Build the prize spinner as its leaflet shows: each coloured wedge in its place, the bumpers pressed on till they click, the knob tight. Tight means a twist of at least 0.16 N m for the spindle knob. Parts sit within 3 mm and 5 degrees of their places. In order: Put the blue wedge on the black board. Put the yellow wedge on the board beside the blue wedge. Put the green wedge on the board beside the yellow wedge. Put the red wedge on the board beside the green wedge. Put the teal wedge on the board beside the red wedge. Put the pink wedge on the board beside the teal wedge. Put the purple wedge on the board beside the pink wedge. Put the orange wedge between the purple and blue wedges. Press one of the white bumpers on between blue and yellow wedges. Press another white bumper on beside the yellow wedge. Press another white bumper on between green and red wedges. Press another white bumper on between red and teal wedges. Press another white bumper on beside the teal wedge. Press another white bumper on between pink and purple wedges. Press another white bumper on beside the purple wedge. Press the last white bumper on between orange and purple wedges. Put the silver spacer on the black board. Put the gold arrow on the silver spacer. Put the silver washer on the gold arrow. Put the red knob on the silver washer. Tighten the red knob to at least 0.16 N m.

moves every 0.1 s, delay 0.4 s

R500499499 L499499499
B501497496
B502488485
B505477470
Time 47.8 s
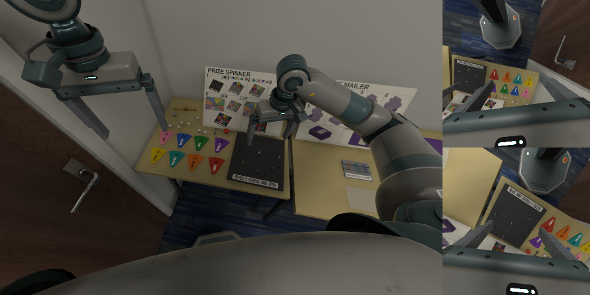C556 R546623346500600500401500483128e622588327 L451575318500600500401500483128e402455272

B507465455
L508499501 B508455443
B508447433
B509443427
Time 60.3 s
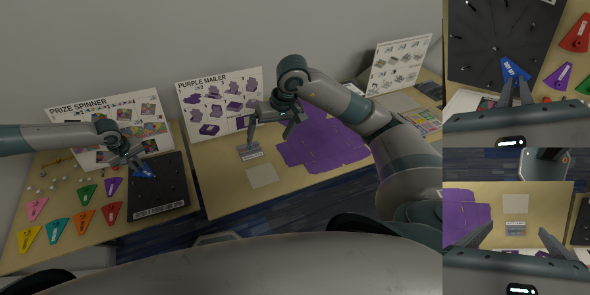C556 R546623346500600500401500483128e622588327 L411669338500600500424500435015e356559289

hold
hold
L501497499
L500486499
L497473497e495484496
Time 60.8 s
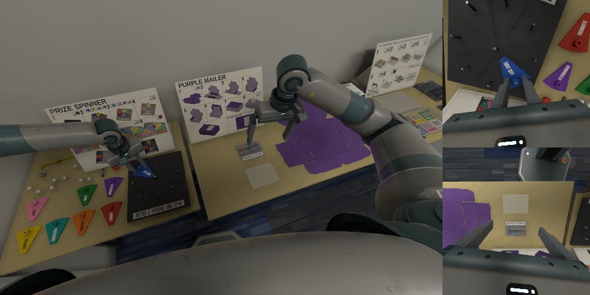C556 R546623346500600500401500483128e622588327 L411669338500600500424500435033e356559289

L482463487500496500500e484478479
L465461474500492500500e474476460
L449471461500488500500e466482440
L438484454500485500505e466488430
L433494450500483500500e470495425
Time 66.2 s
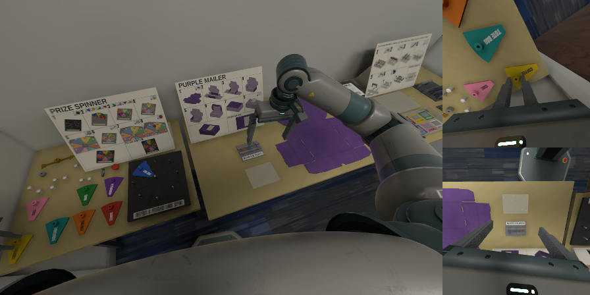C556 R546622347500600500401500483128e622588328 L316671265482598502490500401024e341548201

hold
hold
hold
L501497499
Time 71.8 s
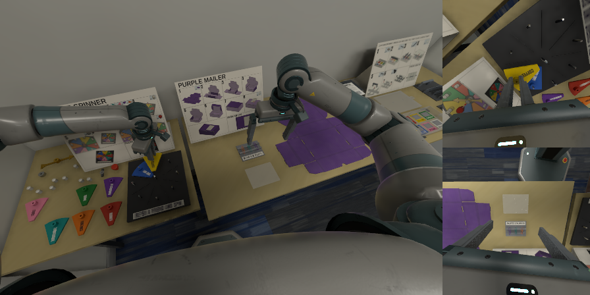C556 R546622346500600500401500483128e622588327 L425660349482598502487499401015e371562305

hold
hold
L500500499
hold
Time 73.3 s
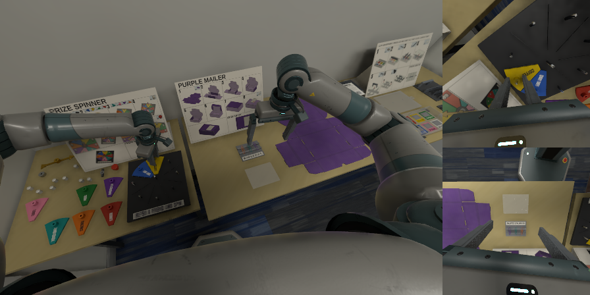C556 R546622346500600500401500483128e622588327 L425668349482598502487500401033e372566305

L433489465498520495497
L429496463498522495500e453485429
L429498463497523495500
L429499463497524495500
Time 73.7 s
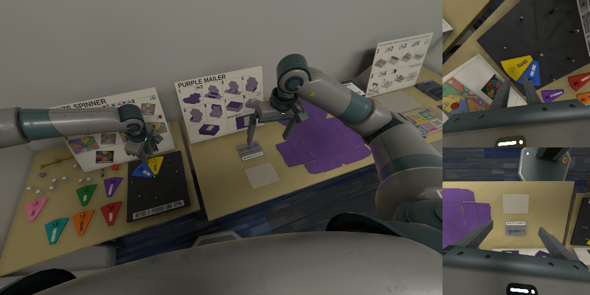C556 R546622346500600500401500483128e622588327 L416656345484599504479500402038e360557294

L429500464496524495500
L428502464496524495500
L431508465496522496500
L435517467497520496500e489498455
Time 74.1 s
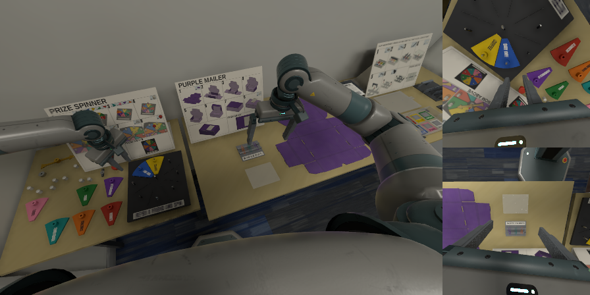C556 R546622346500600500401500483128e622588327 L397655335490599505458500409036e349554276

L444523471498516497500e494500471
L457525478498511499500e497502483
L472520486499506500500
L487512492
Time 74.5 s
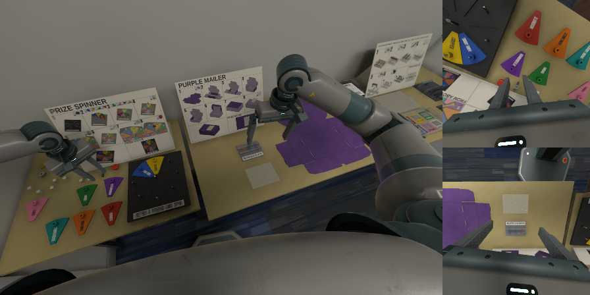C556 R546623346500600500401500483128e622588327 L373656324497600502436500423036e340552254

hold
hold
hold
hold
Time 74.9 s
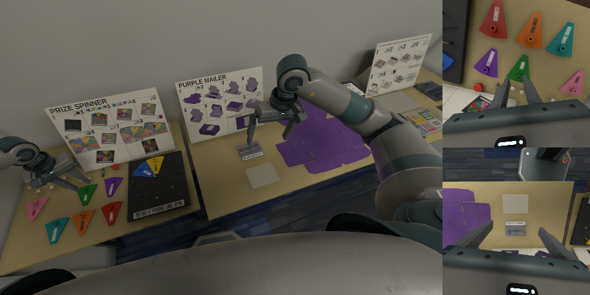C556 R546623346500600500401500483128e622588327 L357665316501600500425500434036e339552245

hold
hold
hold
L502498500
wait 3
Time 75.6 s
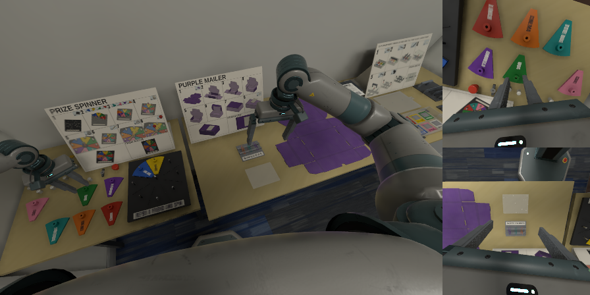C556 R546623346500600500401500483128e622588327 L356666315500600500425500434036e339553245

L501509499
L501518499500500500489
L501523499
L501519499
L501512499
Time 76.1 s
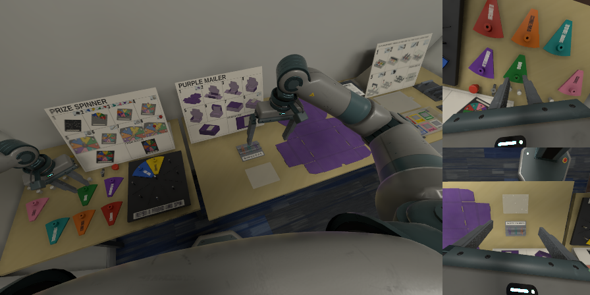C556 R546623346500600500401500483128e622588327 L357665315500600500425500434036e339553245

hold
hold
L501500499500500500475
hold
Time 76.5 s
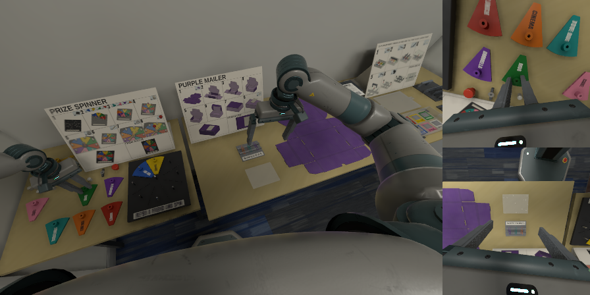C556 R546623346500600500401500483128e622588327 L357672315500600500425500434025e339555248

hold
hold
L500498499
L500484499
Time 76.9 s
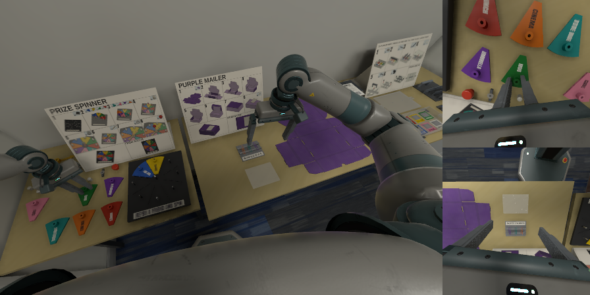C556 R546623346500600500401500483128e622588327 L356673315500600500425500434016e339556249

L501469500
L507456502
L512456502
L511468502
L507483501
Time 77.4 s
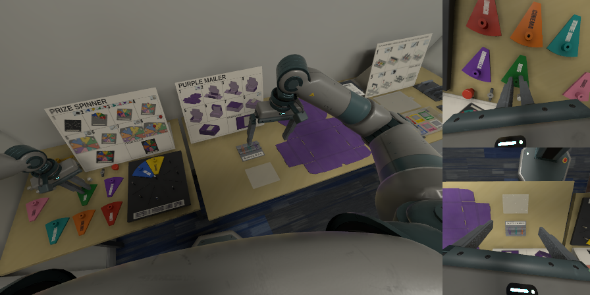C556 R546623346500600500401500483128e622588327 L357671315500600500425500434015e339555248

L503493501500501500500
hold
hold
hold
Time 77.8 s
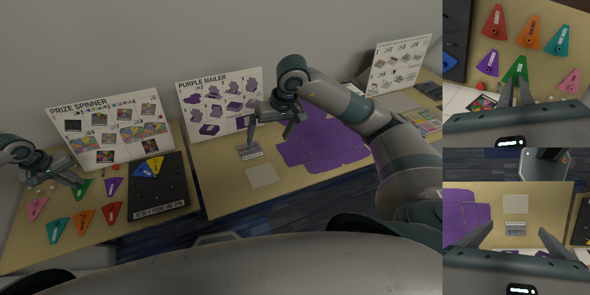C556 R546623346500600500401500483128e622588328 L359659316500600500425500434015e338551244

L512496503500502500500e501497509
L525493508500505500500e503498518
L544490515500510501500e505496530
L559489520500514501500
L569491524500518500500
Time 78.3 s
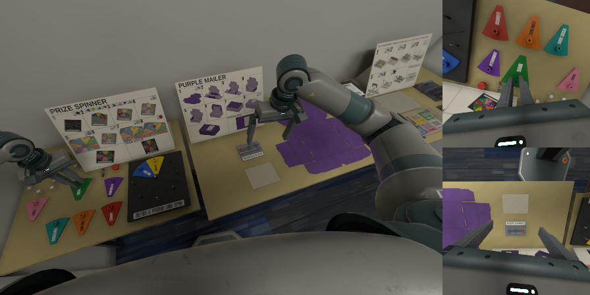C556 R546623346500600500401500483128e622588327 L359658316500600500424500435015e338551244

L574494526500521500500
L577497526500524499500e521504562
L577498526500525500500e527504567
L577498527500525500500e531505567
